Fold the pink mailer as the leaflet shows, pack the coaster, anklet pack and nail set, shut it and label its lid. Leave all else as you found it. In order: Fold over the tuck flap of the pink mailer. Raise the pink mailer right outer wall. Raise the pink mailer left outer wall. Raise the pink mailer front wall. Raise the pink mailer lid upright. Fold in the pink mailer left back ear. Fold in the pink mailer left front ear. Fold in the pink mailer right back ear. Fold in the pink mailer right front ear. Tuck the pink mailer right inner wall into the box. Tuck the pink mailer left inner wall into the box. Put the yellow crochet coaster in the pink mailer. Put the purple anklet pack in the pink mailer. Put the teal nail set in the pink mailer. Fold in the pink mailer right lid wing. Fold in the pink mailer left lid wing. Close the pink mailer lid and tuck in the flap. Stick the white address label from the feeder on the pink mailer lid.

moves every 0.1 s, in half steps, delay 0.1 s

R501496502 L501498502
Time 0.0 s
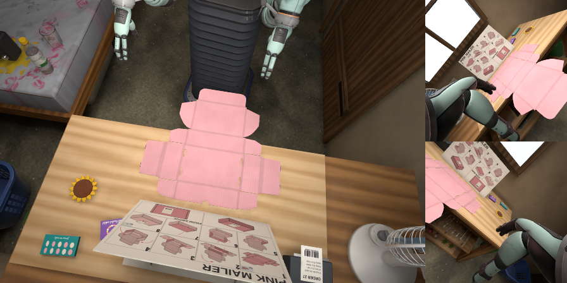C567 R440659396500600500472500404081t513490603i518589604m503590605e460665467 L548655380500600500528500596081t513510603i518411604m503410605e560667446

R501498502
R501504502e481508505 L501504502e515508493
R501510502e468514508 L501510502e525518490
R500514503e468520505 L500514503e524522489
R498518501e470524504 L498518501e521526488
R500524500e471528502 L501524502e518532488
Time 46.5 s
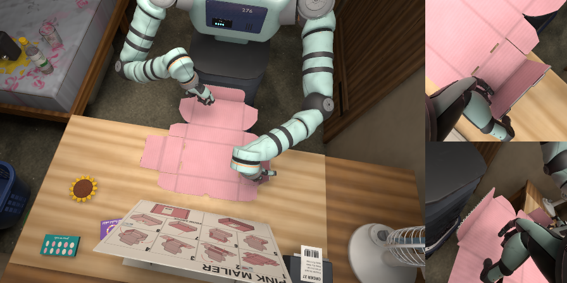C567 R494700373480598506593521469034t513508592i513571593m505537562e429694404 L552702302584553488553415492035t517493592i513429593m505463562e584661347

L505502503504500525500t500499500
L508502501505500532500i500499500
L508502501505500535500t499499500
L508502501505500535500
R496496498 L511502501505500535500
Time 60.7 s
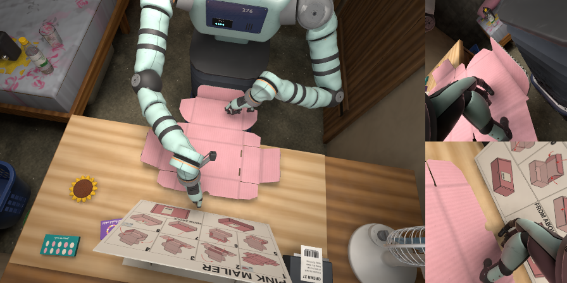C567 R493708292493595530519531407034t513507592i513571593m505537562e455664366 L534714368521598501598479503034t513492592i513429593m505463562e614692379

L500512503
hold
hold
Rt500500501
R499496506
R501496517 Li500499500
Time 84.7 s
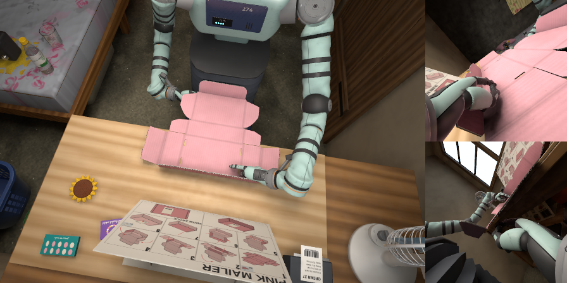C567 R497720394594479528528499404000t528566579i524592602m504534554e455704472 L536713309484596523597520487000t527434579i524406601m504467553e594680359

R500450500499506506500
R502434499496510508500 Li496514504
R503426495497514510500e489482532
R503422488499516511500
R502422480496516511500i501499501
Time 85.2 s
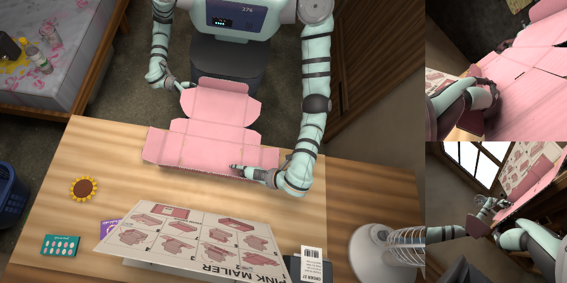C567 R498704393597487520520501402000t528566579i523592602m504534554e454701478 L536713309484596523597520487000t527434579i524406601m504467553e594680359

R502426473496516511500 Li496514504
R500430464499516511500
R498434458499516511500i502500500e494514474 Li496515504
R495438453497514512500e493520459
R496444447497514512500e486524444
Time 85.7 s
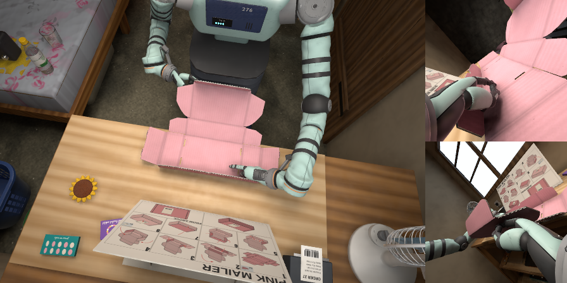C567 R497686383600500505505500400000t528566579i524591603m504534554e452701477 L536713309484596523597520487000t527434579i524407602m504467553e594681359

R497450441499514511500i502502499e484526431
R496458437500514513500e485528423 Li497515504
R493466434500514513500i501503499e487524416
R494474431500514513500i501503499e491520415 Li497516504
R494480428501514514500e496514414
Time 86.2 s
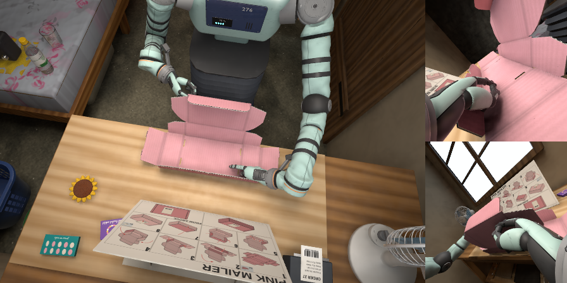C567 R496675366599512494494500400000t528566579i525591603m504534554e447708458 L536713309483596523597520488000t527434579i524407602m504467553e594680359

R493486427501514514500i500503498e500508416
R490494426501512517500i500503498e496504418
R488504428502510519500
R488512428502506519500 Li497516504
R490518429502502519500i499502499
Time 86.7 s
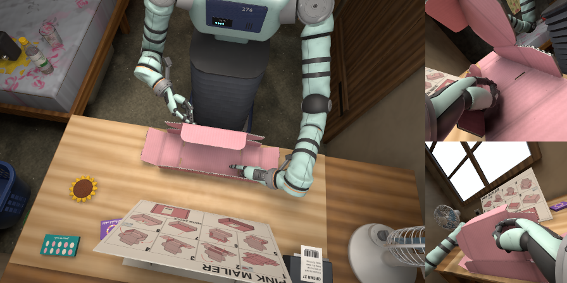C567 R493675343594529484484500401000t528566579i525592601m504534554e444709431 L536713309483596523597520488000t527434579i524407602m504467553e594680359

R489524435502502516500
R490528442502502516500i499501500e498492456
R491528453503502513500e504494466
R494526467
R496524475501502504500i499502500 Li497517504
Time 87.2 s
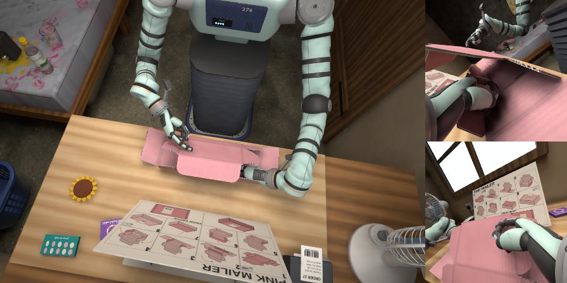C567 R490682329590540485484500401000t528566579i524592602m504534554e442706420 L536713308483596523597520488000t527434579i524407602m504467553e594680359

R497522477 L502510503
R497522477500500503500
R495522478500500503500
R496516482i500502499
hold
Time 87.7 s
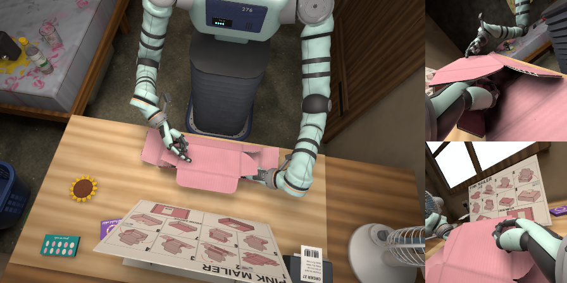C567 R489689323590542485484499401000t528566579i524592602m504534554e443706418 L536713309483596523597520488000t527434579i524408602m504467553e594680359

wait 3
Ri499503499
hold
Ri498503499
hold
Ri498503498
Li497517505
hold
Ri498502499
Ri498503499 Li497516504
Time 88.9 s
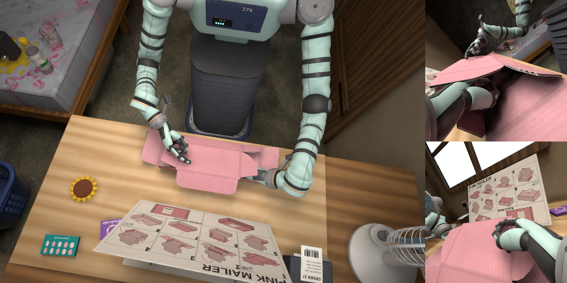C567 R489689322589542485484499401000t528566579i524593601m504534554e443706417 L536713309483596523597520488000t527434579i524408602m504467553e594680359

Li497515504
hold
Ri498501500
hold
hold
Li497515503
hold
hold
R500500500 Li497516503
hold
Ri497501500
hold
Li497517504
Ri497500500 Li497516504
Li497518504
hold
hold
hold
Li497518505
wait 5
Ri498500500
hold
hold
Ri498499501
Li497517504
hold
Ri498501500
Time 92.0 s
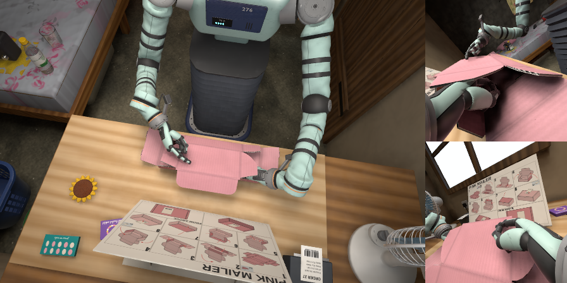C567 R489689322589542485483499401000t528566579i524592602m504534554e443706417 L536713309483596523597520488000t527434579i524408602m504467553e594680359

hold
Ri498500500
Ri498501499
Li497517503
hold
Ri498500499
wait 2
Ri498498500
hold
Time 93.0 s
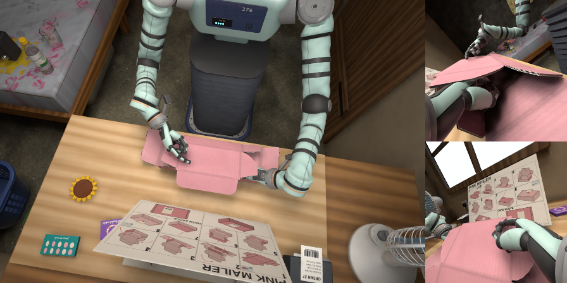C567 R489689322589542485483499401000t528566579i524592601m504534554e443706417 L536713309483596523597520488000t527434579i524408602m504467553e594680359

Li496518504
Ri498500501
hold
hold
hold
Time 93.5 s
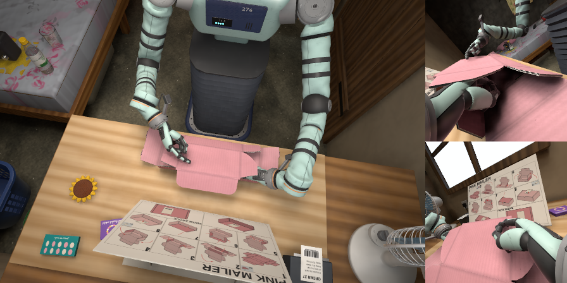C567 R489689322589542484483499401000t528566579i524591602m504534554e443706417 L536713309483596523597520488000t527434579i524408602m504467553e594680359

Ri498501500
Ri498502500
Li497518505
Ri499502499
hold
Ri499502499 Li497517504
Ri499503499
hold
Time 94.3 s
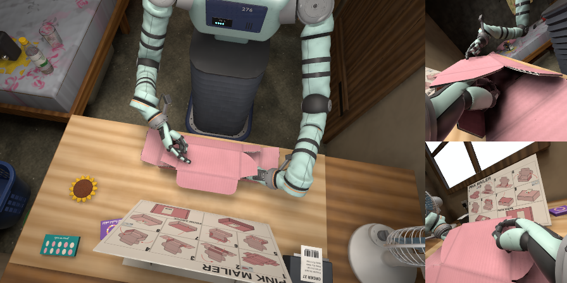C567 R489690322589542485483499401000t528566579i524592602m504534554e443706417 L536713309483596523597520488000t527434579i524408602m504467553e594680359

Li497516504
Ri500503499
hold
hold
hold
Li497515503
hold
hold
hold
hold
Ri499502499
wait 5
R505478519502500499500
R508458542501500494500
R510448561500500490500e499508531
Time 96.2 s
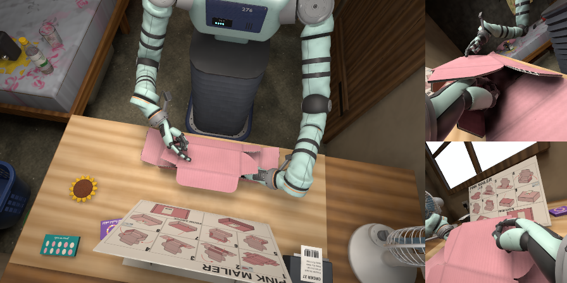C567 R490685327590541484483499401000t528566579i524594601m504534554e442706419 L536713308483596523597520488000t527434579i524408602m504467553e594680359

R516444574499500486500i499500500e505512542
R519452585497498480500e512514560
R519464592497498477500i500499500e517514579
R518478596496494475500e517510592 Li497515504
R514490598496488475500e511504601
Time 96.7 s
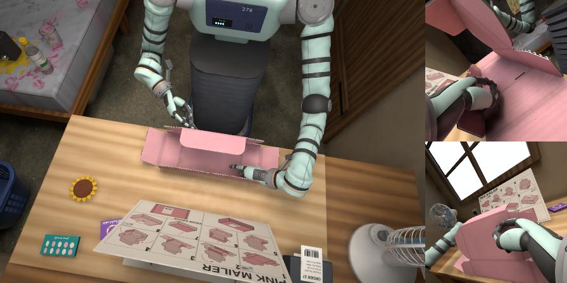C567 R494674347595526483483500401000t528566579i523593601m504534554e445709433 L536713309483596523597520488000t527434579i524408602m504467553e594680359

R508504596498484478500i501499501e505492606
R494512592498482481500e492480606
R451510570500486487500e462468587
R405508545499492496500e432460559
R387508526496488511500e408454529
